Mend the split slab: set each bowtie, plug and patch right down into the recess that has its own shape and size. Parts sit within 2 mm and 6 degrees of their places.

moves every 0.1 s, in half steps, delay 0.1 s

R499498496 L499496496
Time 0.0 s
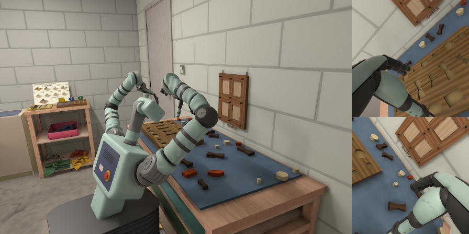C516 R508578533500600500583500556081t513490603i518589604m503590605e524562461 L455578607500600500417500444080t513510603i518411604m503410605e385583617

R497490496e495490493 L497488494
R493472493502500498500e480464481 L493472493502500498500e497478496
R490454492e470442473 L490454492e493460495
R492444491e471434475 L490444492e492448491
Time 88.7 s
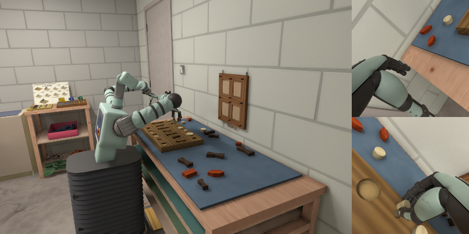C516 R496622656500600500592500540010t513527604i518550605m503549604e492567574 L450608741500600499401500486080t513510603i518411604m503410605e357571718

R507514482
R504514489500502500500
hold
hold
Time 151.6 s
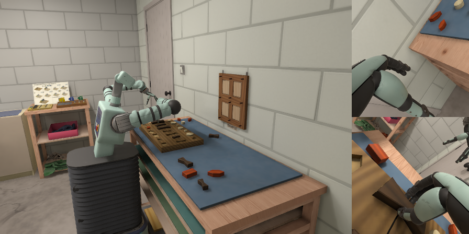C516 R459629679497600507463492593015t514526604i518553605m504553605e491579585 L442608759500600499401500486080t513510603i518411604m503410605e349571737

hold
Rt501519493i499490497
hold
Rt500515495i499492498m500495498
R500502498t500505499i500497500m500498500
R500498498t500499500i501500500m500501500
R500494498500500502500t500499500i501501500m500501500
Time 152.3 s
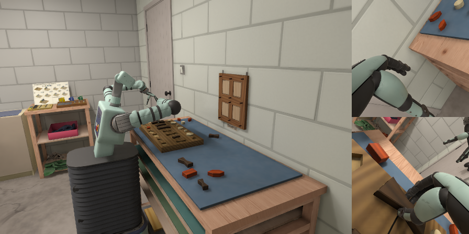C516 R459629679497600507463492593016t514525604i518553605m504553605e491580586 L442608759500600499401500486080t513510603i518411604m503410605e349572737

R499490496t500499500i500502500m500502500
R499480494t500498500i500503500m500503500
R498470490t500495500i500506500m500505500
R501476475495504497500t499490500i500510500m500510500
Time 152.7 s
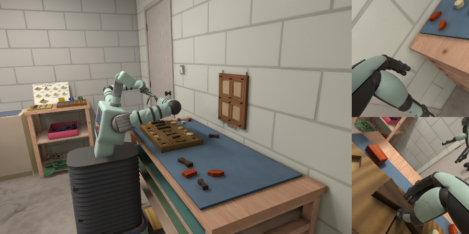C516 R459627679496600507463492593020t514523604i518556605m504556605e491579585 L442608760500600499401500486080t513510603i518411604m503410605e349572737

R507486464489506496500
R507494472489506496500
R501500485493504497500
R499504494
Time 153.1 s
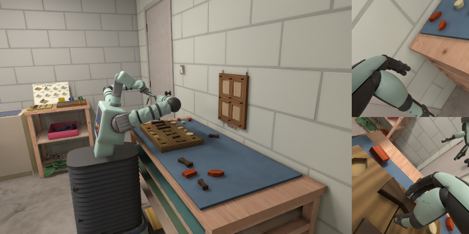C516 R460624674499600502466498594039t513514604i518565606m504565605e491574582 L442608759500600499401500486080t513510603i518411604m503410605e349572737

R500510498
R500514498
R501516496i499501500
R501522496
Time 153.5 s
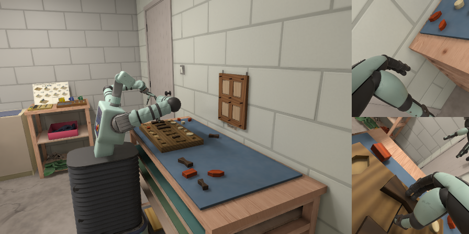C516 R460626673499600501467499594040t513513604i518565605m504566605e491574582 L442608759500600499401500486080t513510603i518411604m503410605e349571737

R502524498
R504524497
R504526497
R504526497
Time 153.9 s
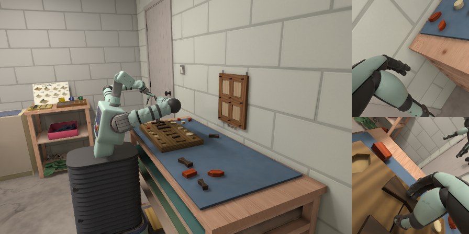C516 R460628673499600503467497594040t513513604i518565605m503566604e492576581 L442608759500600499401500486080t513510603i518411604m503410605e349571737

R504526497493500497500m500501501
Ri499502501m500501502
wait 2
Ri499503502m500502502 Lt500503499i500496498m500498499
Lt500510495i500489494m500493496
Rm500502502 Lt498515491i500484490m500487492
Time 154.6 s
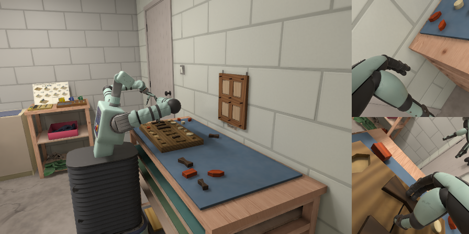C516 R460628673498600504467496594039t513513604i518565605m503565604e492577581 L442608759500600499401500486080t513511603i518410604m503410605e350572737

Rm500502502 Lt500517488i500483488m500486491
Ri499504501m500502502 Lt500512490i500487490m500486490
Li500492492
Rm500503502 Lm500495495
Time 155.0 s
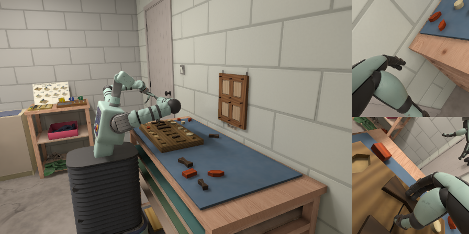C516 R460627673498600504467496594040t513513604i518565606m503565605e492577581 L442608759500600499401500486080t512529592i518394594m503395595e350572737

Li500498498m500498498
R504524497t500498500i498507500m500505501 L504498499t500498502i500505504m500503503
R504506497491502498500t500495500i498510500m500509501 L521500492500502500500t500492506i500511508m500509507
R505482495491506498500i498511500m500509501e491472506 L541504480500506500500t500489509i500513510m500512509
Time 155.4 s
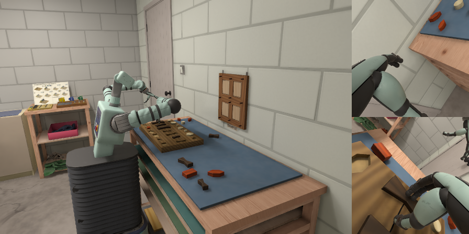C516 R460627673498600504467496594040t513513604i518565606m503566605e492577581 L442608759500600499401500486080t512531590i518391591m503390592e350572737

R511446484495514497500m500509501e487446486 L563506467500510500500t500490507i500513508m500512508
R516418464497520496500i501499500m500501500 L577504457500512500500i500513507m500512507
R526428436500524498500i502496500m500497499 L584504449502514498500t500496502i500514505m500512505
R539454417500524498500i501495500m500496499 L587508446502514498500t500495502i500511503m500512503
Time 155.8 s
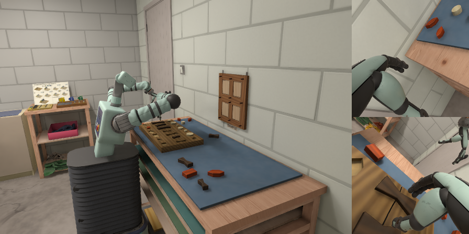C516 R464618670500600500476500597054t513508604i516575606m504575606e490567576 L456610753499600499400499493080t512520598i518407602m503405602e361573741

R548478411498524498500 L592512450502514500500t500494503i500508501m500511501
R550492411498524500500 L593514454500514500500t500493504i500509501m500511501
R550496411498524500500 L589514454500514498500t500492503i500512500m500513500
R549496407498524498500e482500406 L587514453502514498500t500489502i500514500m500512500
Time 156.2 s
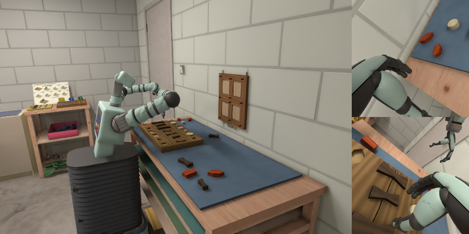C516 R473611651501600501495500600050t513508604i517571606m504571605e489562556 L476613743499600499400499504080t512513602i518420605m503419605e380577743

R549494407498524498500e474500409 L587514453502512498500t500490502i500505500m500510500e596516481
R549494407498526500500 L587516453502512498500t500489501i500505500m500505500e595512475
R549496407498526500500 L589518454500514500500t500487500m500503500
R550496409498524498500 L589520454500514500500t500489500
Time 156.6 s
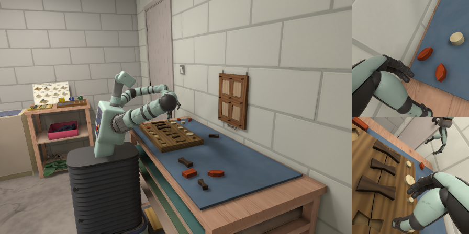C516 R484610631501600500514500599050t513508604i517570606m504571605e483562534 L496617732500600500401500514057t512501605i518431605m503432605e400580740

R550498409498524498500 L587526455502514498500t500497500
R550496409498524500500 L583526457502512498500t501492500i500507500m500504500
R550494409498524500500 L576530461502512498500t500498500i500500501m500501500
R548494409498524498500 L563532467502510498500t500496500i500502500m500501500
